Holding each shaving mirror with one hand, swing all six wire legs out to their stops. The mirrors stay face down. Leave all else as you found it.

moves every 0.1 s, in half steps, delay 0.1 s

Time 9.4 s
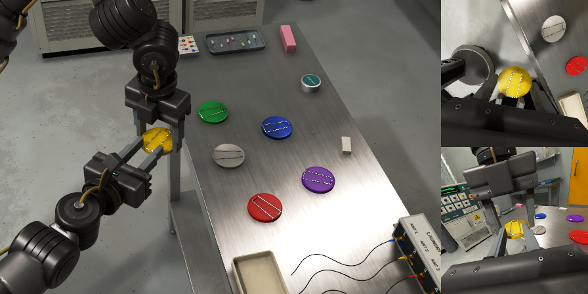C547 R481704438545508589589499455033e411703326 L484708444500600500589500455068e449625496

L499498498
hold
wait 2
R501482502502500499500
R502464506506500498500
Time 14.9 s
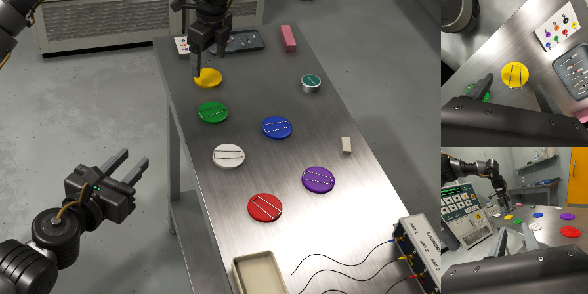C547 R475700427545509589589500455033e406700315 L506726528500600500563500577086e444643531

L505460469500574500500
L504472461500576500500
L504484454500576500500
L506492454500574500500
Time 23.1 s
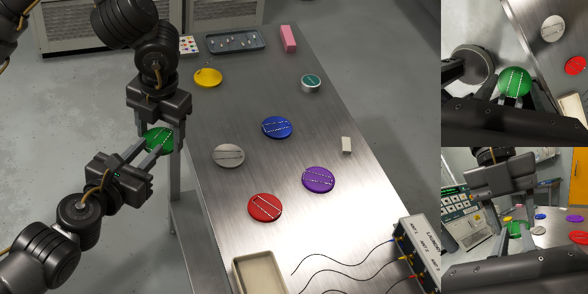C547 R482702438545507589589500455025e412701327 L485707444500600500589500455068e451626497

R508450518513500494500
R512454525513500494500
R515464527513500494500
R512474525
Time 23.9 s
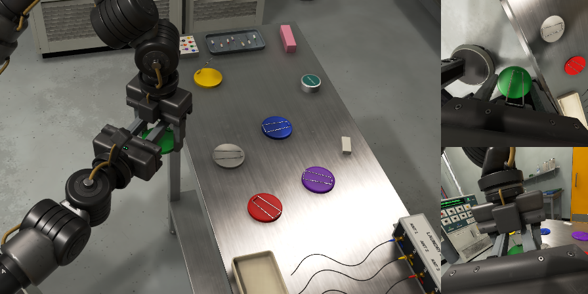C547 R485690445545497589589500455025e414700334 L485707444500600500589500455068e451626497

hold
R501496502503500497510
R501496502503500497508
hold
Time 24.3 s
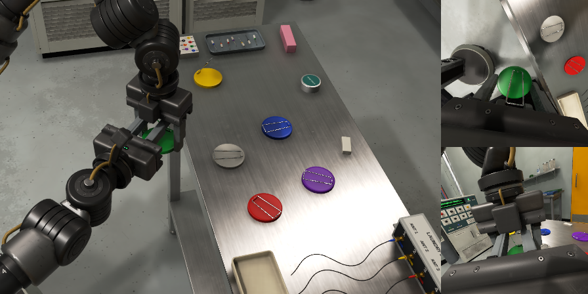C547 R485689445545496589589500455035e414701334 L485707444500600500589500455068e451626497

hold
R491502486
R479502463498500501500
R468510439495502504500 L506502511500504500500
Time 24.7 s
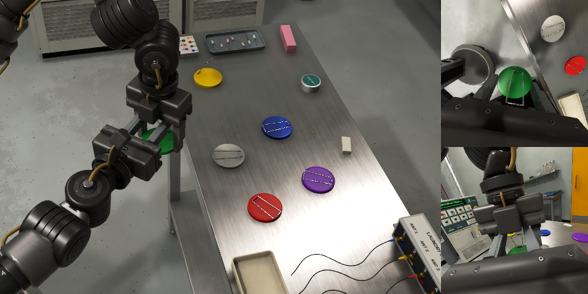C547 R484690442545496589589500455033e413701331 L485707444500600500589500455068e451626497

R461522424489502506500 L515506533500508500500
R462538428486500509500 L529510564500514500500
R470550447484500509500 L545516593500522500500
R481544468489500506500 L554518609500530500500
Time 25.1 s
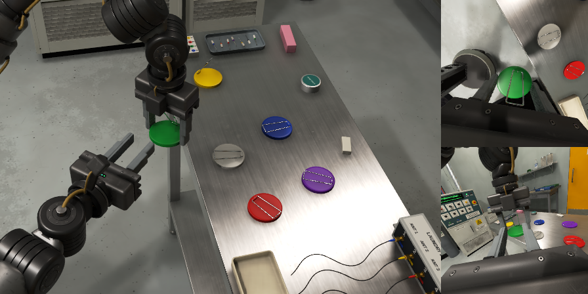C547 R477695429546504589589500454033e409701319 L489709453500600500586500448068e451628501

R492522488494498502500 L556520614502536499500
R497508497 L554520615502538499500
L554520615502538499500
L553528613500538500500e505528534
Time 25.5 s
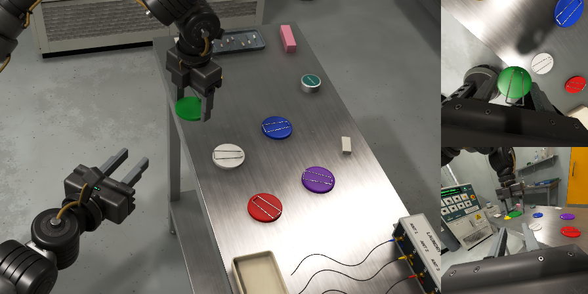C547 R475700427545509589589500455033e406701315 L501714479499600500568500426068e449633513

L552542609501538497500
L544564589501534497500
L529584556502526499500
L512586525502518499500
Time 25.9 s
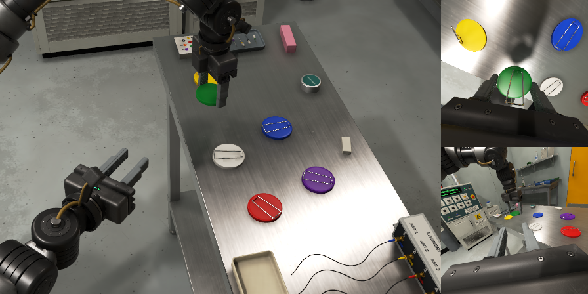C547 R475700427545509589589500455033e406701315 L509726497499600500549500413068e452641518

L505570509
L500548500
L499530498
L499516498498500501514
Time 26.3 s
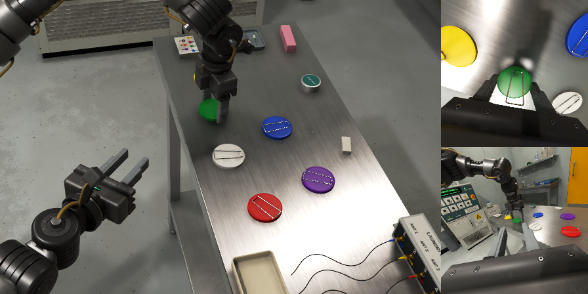C547 R475700427545509589589500455033e406701315 L510738498500600500545501411068e455646520

L500506500
hold
hold
hold
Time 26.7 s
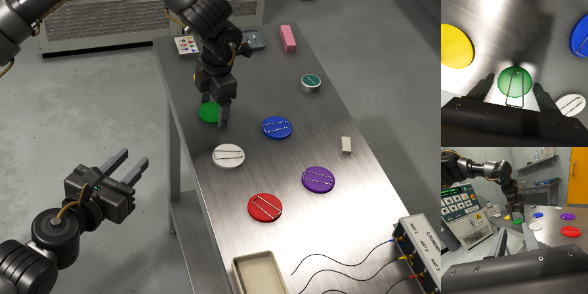C547 R475700427545509589589500455033e406701315 L510738498499600500545500411082e455647520

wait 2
L499476498
L499448498500502500504
L502416493502508499500
L503402482502514499500
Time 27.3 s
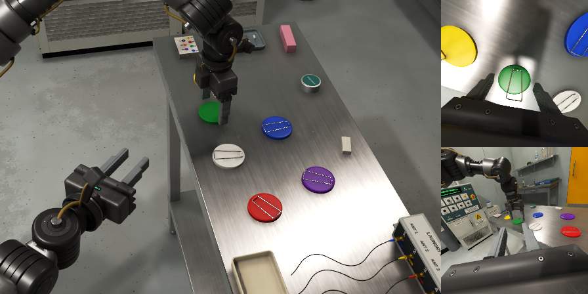C547 R476700427545509589589500455033e406701315 L510732498499600500544500410082e453642518

L513418450500520500500
L521446415500526500500
L530476391500530500500
L532494385500532500500e535498413
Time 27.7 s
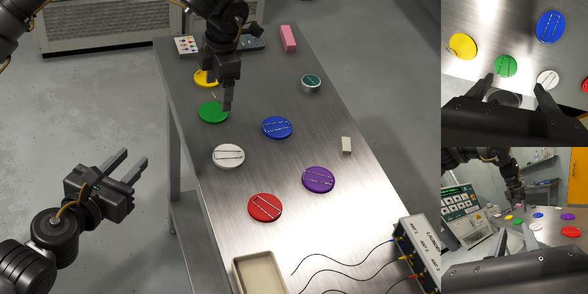C547 R475700427545509589589500455033e406701315 L513717486500600500530500405086e455634504

L529518394500528500500e542522428
L523536408500524500500e542532442
L516552444500516500500
L507554477
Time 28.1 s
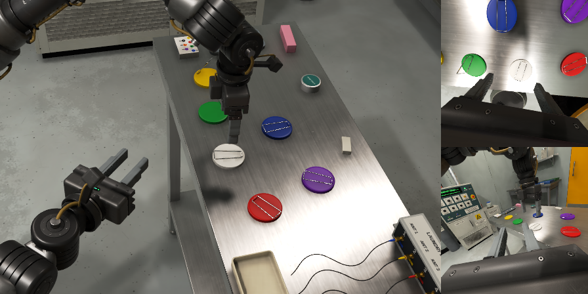C547 R475700427545509589589500455033e406701315 L519721465499600501511501401086e463639491

R500500500 L499536498497504499500
L499512503
hold
hold
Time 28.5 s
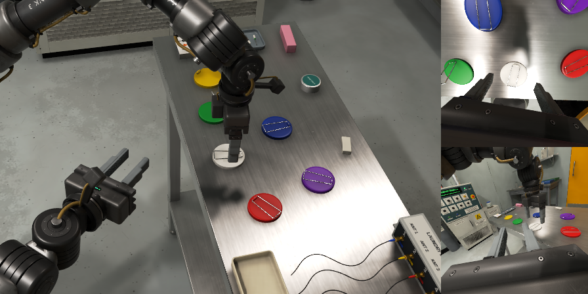C547 R476700427545509589589500455033e406701315 L519727464500600500509500400086e464641493

hold
L501520502
L499538503
L499546503
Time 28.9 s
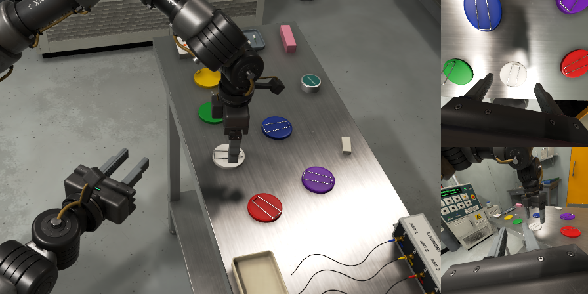C547 R475700426545509589589500455033e406701315 L520729464500600500509500400086e464642493

L500540500
L498530501
L497520499
hold
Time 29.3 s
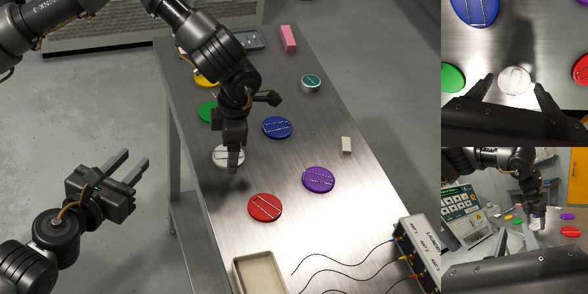C547 R476700427545509589589500455033e406701315 L519738464500600500509500400086e467646494

hold
L500500500
L500500500500500500460
L500500500500500500460
L500500500500500500460
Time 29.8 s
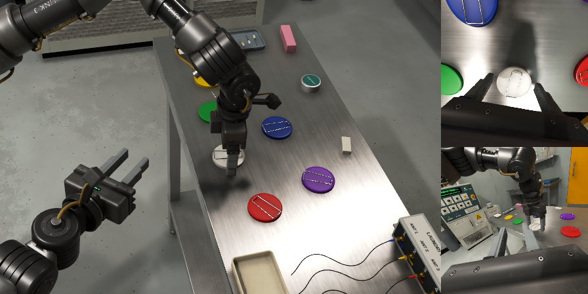C547 R476700427545509589589500455033e406701315 L519738464500600500509500400079e467647494

L498500501500500500460
L498500501500500500490
L500500500500500500490
L500500500500500500490
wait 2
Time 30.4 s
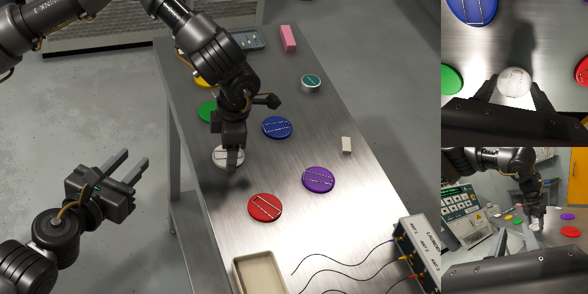C547 R476700427545509589589500455033e406701315 L519738464500600500509500400068e467647494

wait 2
L500474500
L500446500500496500500
L499416498500482500500
L496400499502466499500
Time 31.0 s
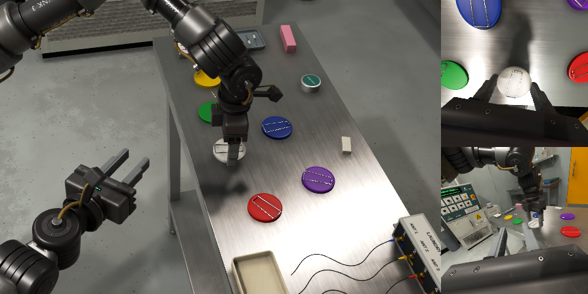C547 R476700427545509589589500455033e406701315 L519729465500600500514500401068e464642494

L489392493502454499500
L479400486501446502500
L453428471501444502500
L430456460500442500500
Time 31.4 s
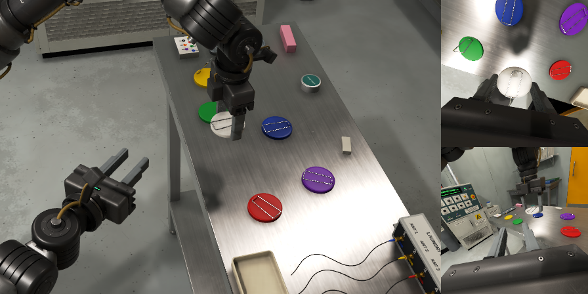C547 R476700427545509589589500455033e406701315 L515710461500600500548500412068e458633491

L415480452500442500500
L407494448500442500500e479486526
L407500446499446503500
L409500447499452503500
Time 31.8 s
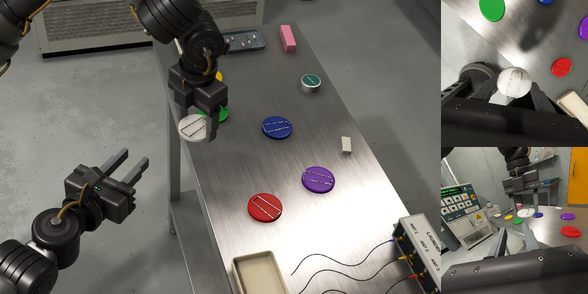C547 R476700427545509589589500455033e406701315 L497707451501600501578500438068e454629497

L423500456499464503500
L441502467500476500500
L466502479498486501500
hold
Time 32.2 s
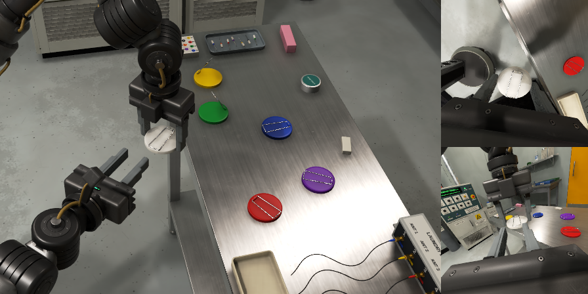C547 R475700427545509589589500455033e406701315 L485707444501600501589500454068e453628498

hold
hold
R511502522
R522506543
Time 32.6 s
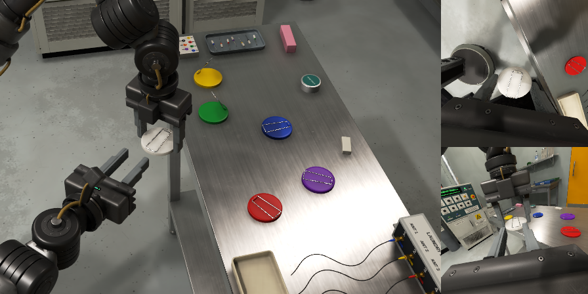C547 R476700428545509589589500455033e407701316 L484707444500600500589500455068e453629498

R526508555
R524508549
R517512532
R509516514
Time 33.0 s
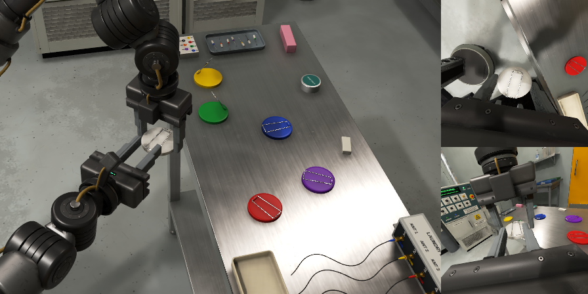C547 R481701437545509589589500455033e411701324 L485708444500600500589500455068e453629498

R503512503
R500506500
hold
hold
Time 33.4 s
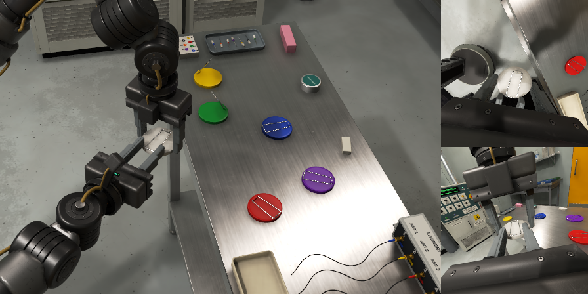C547 R481703438545509589589500455033e411703326 L484708444500600500589500455068e453629498

hold
R500500500500500500467
hold
R500500500
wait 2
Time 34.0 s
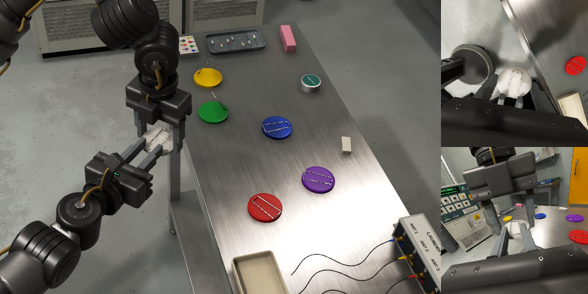C547 R481703438545509589589500455025e411703326 L484708444500600500589500455068e453629498

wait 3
R501482502504500499500
R501462504505500496500
R506446511511500494500
R508448518513500494500
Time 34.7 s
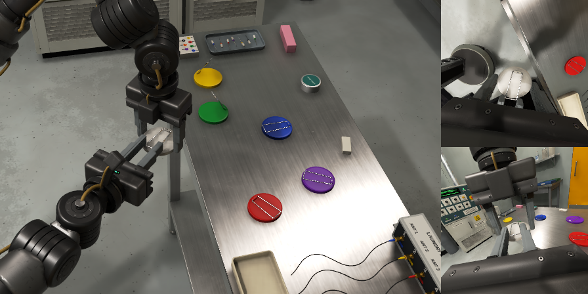C547 R482699438545506589589500455025e412701327 L485707444500600500589500455068e453628498

R512458525513502494500
R515464527513502494500
R512474524
R508484518
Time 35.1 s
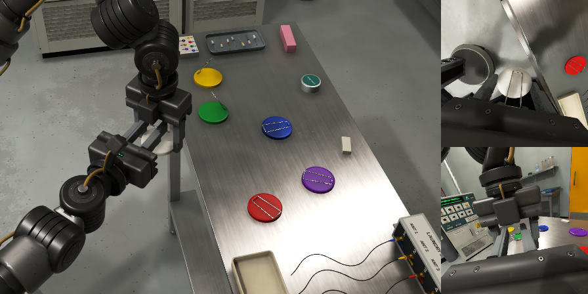C547 R484692443546498589589500454025e413702332 L485707444500600500589500455068e453629498

R503490510501500497500
R501494504
hold
hold
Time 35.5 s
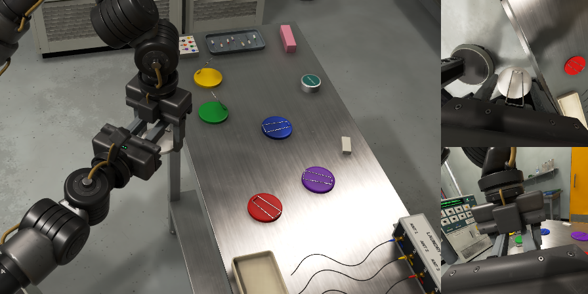C547 R485690445546497589589500454025e414701334 L485707444500600500589500455068e453628498

R501496502502500499510
R501496502502500499508
hold
hold
R491502486
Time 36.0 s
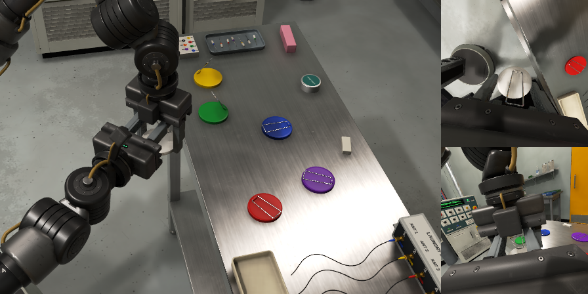C547 R485689445546496589589500454033e414701335 L484708444500600500589500455068e453629498

R479502463
R468510439496500501500 L512502505500506500500
R460524422489500506500 L533508517502518499500
R462538428484500509500 L557516532502532499500
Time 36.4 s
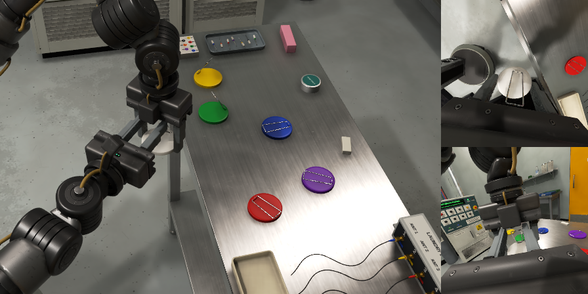C547 R481691437546498589589500454033e410702323 L486708445500600500588500452068e453629498

R471552444484500509500 L578522546500548500500
R484546470489498506500 L589524553500560500500
R494526487 L591526555500568500500
L590532551499572498500
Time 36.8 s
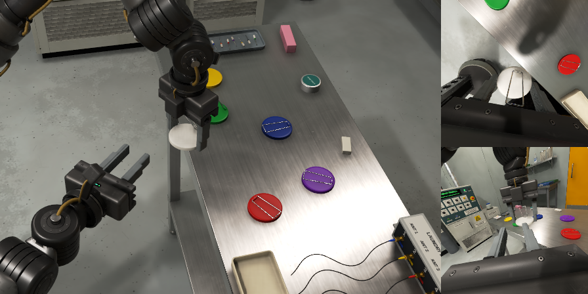C547 R476699427546508589589500454033e406702315 L502712454499600500566501425068e457632495

L584542546499570498500
L570560540499566498500e536544488
L547584529499560498500e541558504
L526590515499544498500e533554510
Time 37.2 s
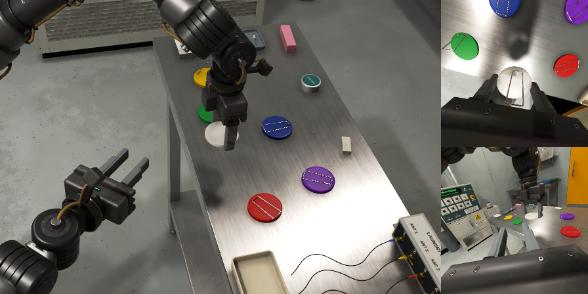C547 R476700426545508589589500454033e406702315 L517723463499600500523500403068e463640493

L510576505e524542509
L500552500499508498500
L497534499
L500520500500500500514
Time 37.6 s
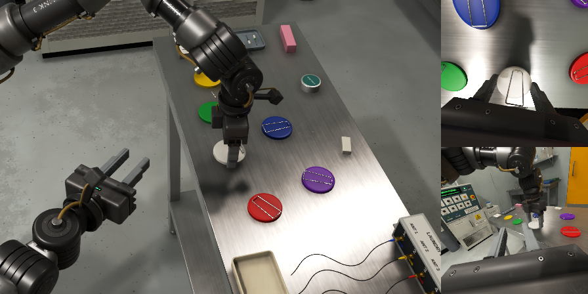C547 R476700427545508589589500455033e406702315 L519737464500600500508500400068e467647494

L500510500
hold
hold
hold
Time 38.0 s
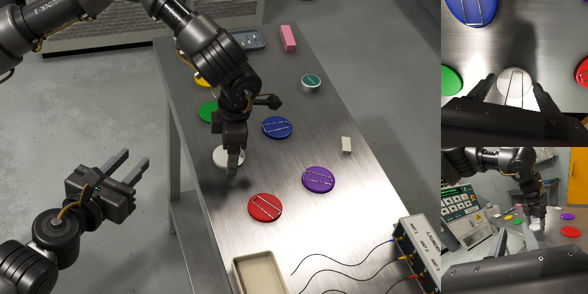C547 R476700427545508589589500455033e406702315 L520739464500600500509500400082e467647494

hold
L498470501
L502436499499502498504
L517404493496508489500
L537394486495516478500
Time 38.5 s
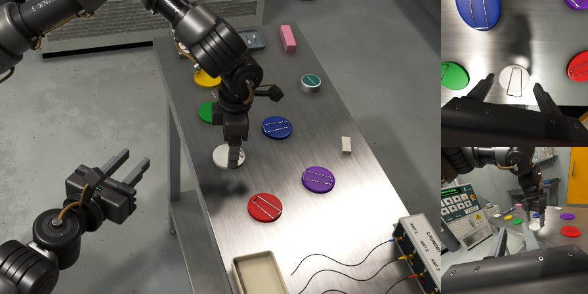C547 R476700427545508589589500455033e406702315 L521728464503600499506499400086e464642494

L576420475495522470500
L613456466493526465500
L634488459494528462500
L638500458495528459500
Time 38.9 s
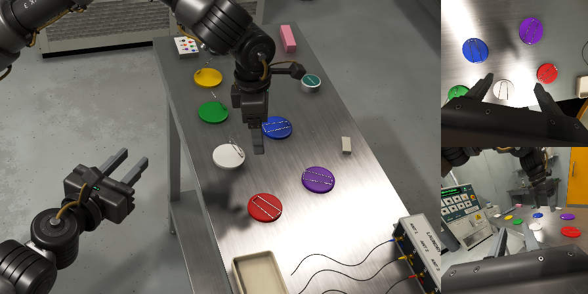C547 R475700427545508589589500455033e406702315 L537716459522597493491495401086e463638490

L633512457498526461500
L622526461498522463500e543572465
L586548472500516473500e537572486
L547560489499508484500
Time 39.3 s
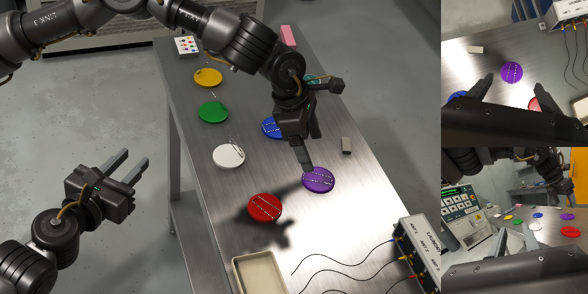C547 R476700426545508589589500454033e406702315 L564721450544589486472499404086e472652480

L518542496499504492500
L504516499
hold
hold
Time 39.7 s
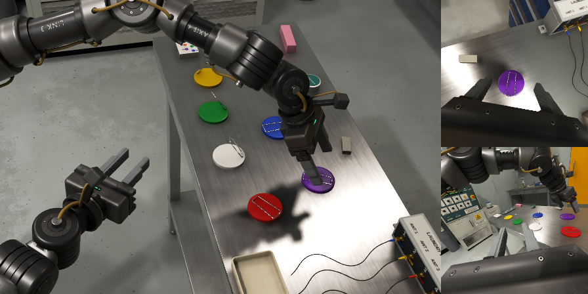C547 R476700427545508589589500455033e406702315 L567726450547587485470500405086e474656481

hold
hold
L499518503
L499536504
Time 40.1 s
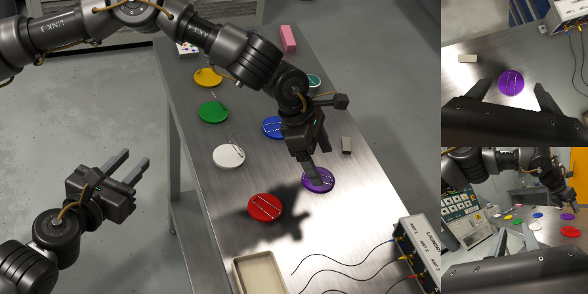C547 R476700427545508589589500455033e406702315 L567728450547587485470500405086e474656482

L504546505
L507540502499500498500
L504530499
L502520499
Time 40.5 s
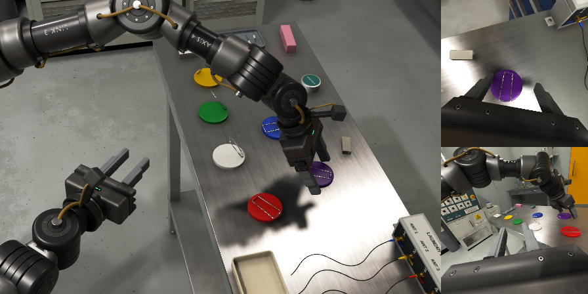C547 R476700427545508589589500455033e406702315 L568735451548586485470500405086e475661482

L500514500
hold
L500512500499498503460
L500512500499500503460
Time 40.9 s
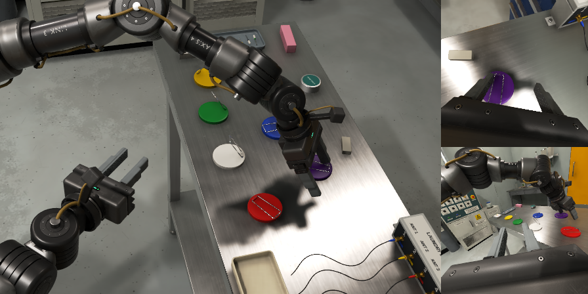C547 R475700427545508589589500455033e406702315 L568736451549586486470501404086e475661482

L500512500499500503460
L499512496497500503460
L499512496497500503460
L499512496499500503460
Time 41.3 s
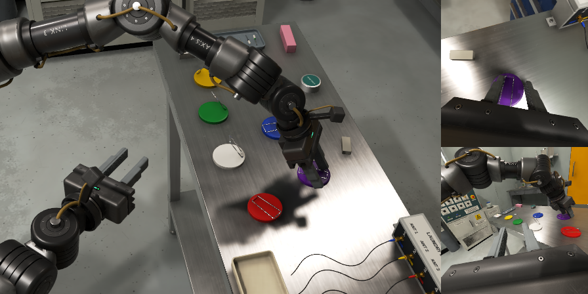C547 R475699427545508589589500455033e406702315 L568735451549586485471501404031e475661482

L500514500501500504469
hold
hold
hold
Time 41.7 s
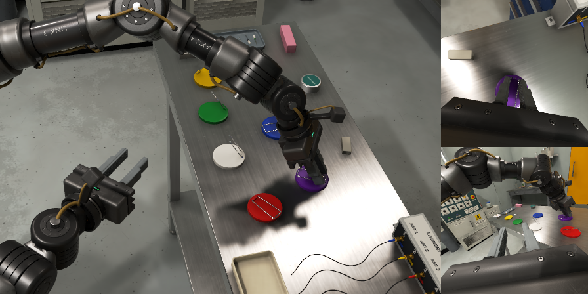C547 R475699427545508589589500455033e406702315 L568735451548586485471500404020e476661482

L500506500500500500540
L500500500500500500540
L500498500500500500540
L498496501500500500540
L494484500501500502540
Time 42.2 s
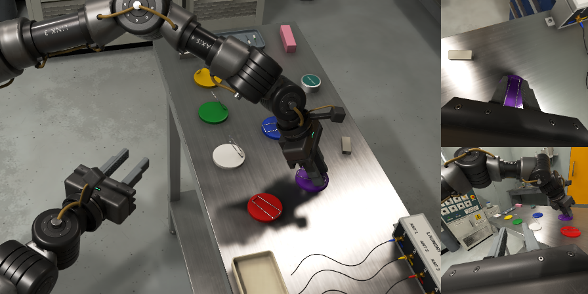C547 R476700427545508589589500455033e406702315 L568735450549586485470500404043e475660483

L490472503501500504536
L481470506502500508500
L473478509503500510500
L479490507502500508500
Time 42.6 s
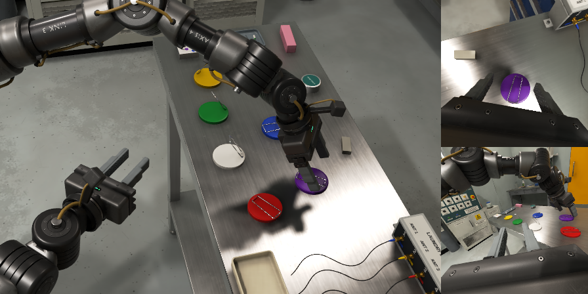C547 R476700427545508589589500455033e406702315 L566731451546587486470500404086e474657482

L492496502
hold
hold
hold
